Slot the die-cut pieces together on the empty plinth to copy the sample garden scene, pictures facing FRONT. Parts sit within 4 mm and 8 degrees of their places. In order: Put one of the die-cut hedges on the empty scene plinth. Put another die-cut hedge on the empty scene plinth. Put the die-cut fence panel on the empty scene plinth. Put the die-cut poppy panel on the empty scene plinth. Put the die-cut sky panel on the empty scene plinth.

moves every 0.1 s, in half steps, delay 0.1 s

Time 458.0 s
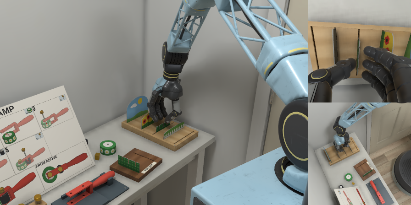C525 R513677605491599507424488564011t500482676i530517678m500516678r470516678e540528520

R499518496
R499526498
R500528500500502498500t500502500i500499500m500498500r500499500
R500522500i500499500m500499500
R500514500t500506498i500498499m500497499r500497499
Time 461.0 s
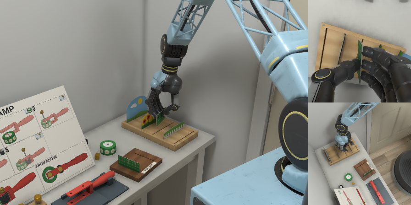C525 R510667598488599506409487540000t500491673i530511676m500510677r470511677e545519516

R484494457500462500500
R486494457500462500500
R484494459500464502500
R484496457498464501500
R486498457498464501500
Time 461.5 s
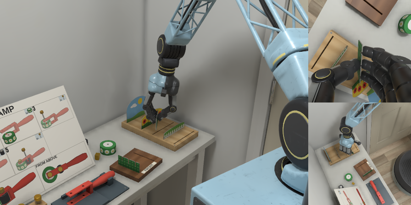C525 R505666586486599502401486506000t500491673i530511676m500510677r470511677e549513514

R486500457500464502500
R484500457500464500500e504492493
R484502457500464500500e501494494
R484504457498464501500e505496497
R486506457498464501500e506498501
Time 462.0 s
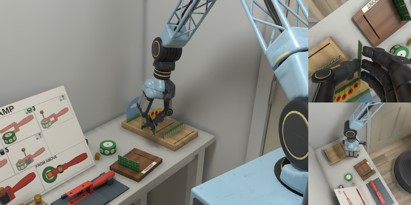C525 R501666574486599497405486473000t500491673i530511676m500510677r470511677e552511513

R487508460500464502500
R484510459500462500500
R485512459498464500500
R484516459498464501500
R487522462498464501500
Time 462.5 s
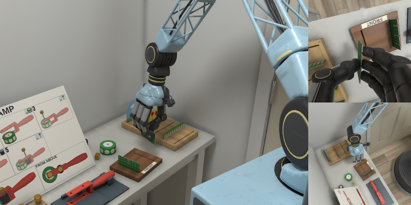C525 R497669563488599491420485442000t500491673i530511676m500510677r470511677e552511513

R487526468500464502500
R488532474500464500500
R492532482500468500500
R496528491500476500500
R499516498500486500500
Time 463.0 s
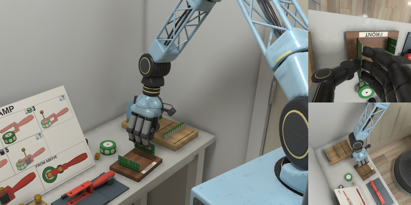C525 R494677556491599487442484420000t500491673i530511676m500510677r470511677e552516517

hold
hold
hold
R500502500
R500504500500500502500
R500506500
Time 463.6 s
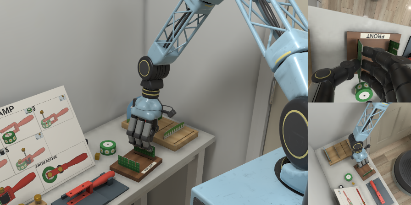C525 R494678556491599487445484418000t500491673i530511676m500510677r470511677e552518518

R500508500498502501500
R500508500498502501500
R500508500
R500508500
R500510500
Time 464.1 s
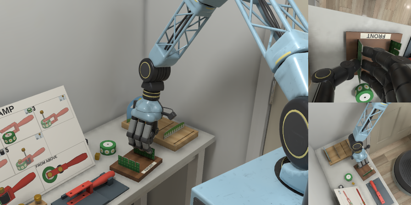C525 R494680556490598486445483418000t500491673i530511676m500510677r470511677e553520520

R500510500
R500510500
R500510500
R500510500
R500506500
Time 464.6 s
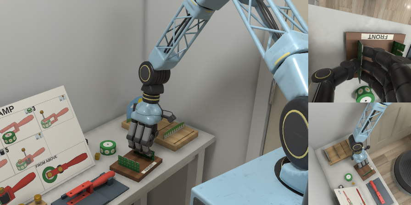C525 R494683556490598486445483418000t500491673i530511676m500510677r470511677e552522521

R500500500
hold
R500500500
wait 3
Rt500509496i500495499m500493498r500494498
Rt500503499i500498500m500498500r500498500
Rt500499500i500501500m500501500r500501500
hold
Rt500499499i500501499m500501499r500501499
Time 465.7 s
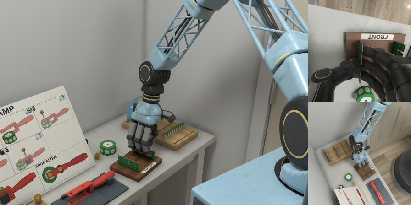C525 R494683556490598486445483418000t500490674i530512677m500512678r470512677e552522521

Rt500499500r500501500
Rt500498500i500502500m500502500r500502500
hold
R500496500i500501500m500501500r500501500
R500486500t500497500i500501500m500501500
R500474500t500496502i500501501m500502501r500501501
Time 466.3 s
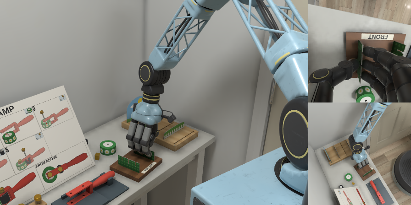C525 R494683556490598486445483418003t500487674i530514676m500514677r470514677e552522521

R500464500500506500500t500495502i500502501r500502501
R502458500500512500500i500502501m500502501
R506458508500524500500t500497501i500501501
R513460514500534500500
R519468523500536498500
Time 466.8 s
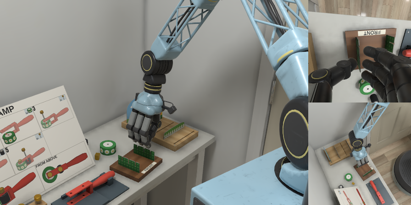C525 R495673557488599488435483426010t500483676i530516678m500516678r470516678e554515517

R522476528500536498500r500501500
R523482533500538498500
R525488533500538500500
R527492533500536500500
R528494536500536498500
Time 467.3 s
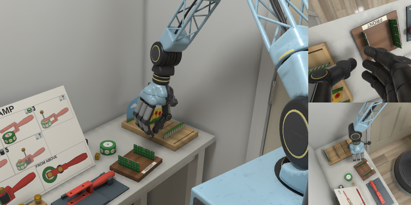C525 R501667565485599493413484453010t500482676i530516678m500516678r470516678e556510513

R526496537500538498500
R526498535500538498500
R528500536500536498500
R526500535502536499500
R526502535502538499500
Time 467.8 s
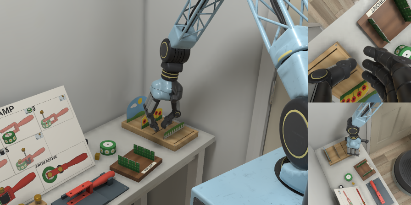C525 R509666575485599498402485486010t500482676i530516678m500516678r470516678e556509513

R526502535500538498500
R528504536500536498500
R526506535500536498500
R524508535500538498500
R524508535500538498500
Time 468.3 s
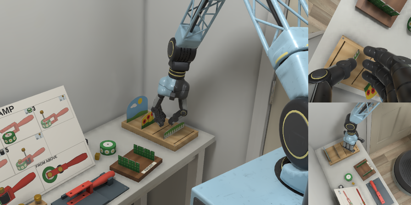C525 R516668585487599503403486520010t500482676i530516678m500516678r470516678e554511514

R524510535500536500500
R524514535500536500500
R525518533500538498500
R520522528500536498500
R512524519500530498500e470522505
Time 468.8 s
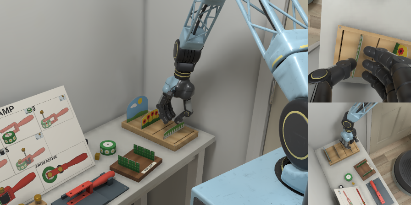C525 R522671594489599507416487552010t500482676i530516678m500516678r470516678e550515516

R508524510500524498500
R501516502
R502504500500504500500
hold
hold
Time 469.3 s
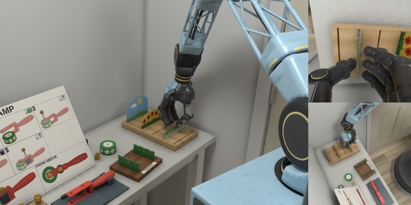C525 R524675596491599508424488564010t500482676i530516678m500516678r470516678e546519517

R498510500
R498520500
R498528500
R498528500t500501500i500498500m500498500r500499500
R500522500i500499500m500499500r500500501
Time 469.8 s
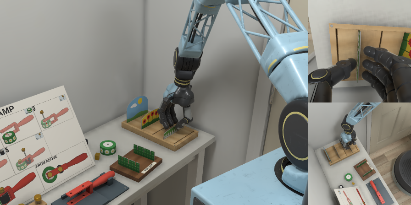C525 R523680596491599508424488564010t500482676i530516678m500516678r470516678e546522518

R502514500t500506498i500497499m500497499r500498499
Rt500502500i500499500m500499500r500498500
R500502498t500503499i500498499m500498499r500498499
Rt500499501i500500501m500500501r500500501
Rt500503501i500496501m500496501r500497501
Rr500496501
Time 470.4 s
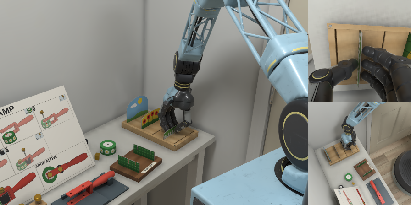C525 R524682596491599508424488564005t500485675i530514678m500514678r470515678e545524520

Rt500504501i500494500m500494500r500494500
R500498500t500505500i500495499m500495499r500494499
R500490500t500507497i500495498m500495498r500496498
R500480500t500514492i500493496m500492496r500494496
R500464500t500520488i500489494m500489494r500491495
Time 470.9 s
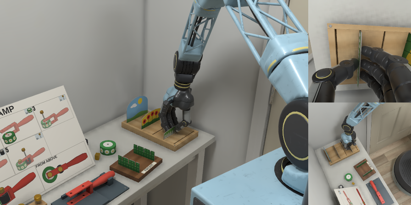C525 R524682596491599508424488564000t500488677i530509679m500509679r470510678e546523519

R500454500t500519489i500490495
R500460500i500489496r500490497
R500472500t500519491m500489496
R500488500500500498500i500490496r500490496
R500496500
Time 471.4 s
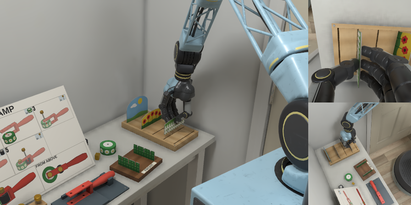C525 R523672596491599508424487564000t500489675i530508678m500509678r470509678e546517516

hold
hold
R498488493
R490476481
R476468457500498500500
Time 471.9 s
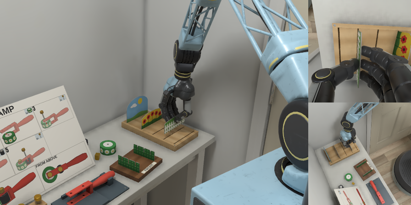C525 R523671596491599509424488564000t500489675i530508678m500508678r470509677e546516515

R462468431500496500500
R452476414500494500500
R448484404500494500500
R448492402500494502500
R447498400500494502500
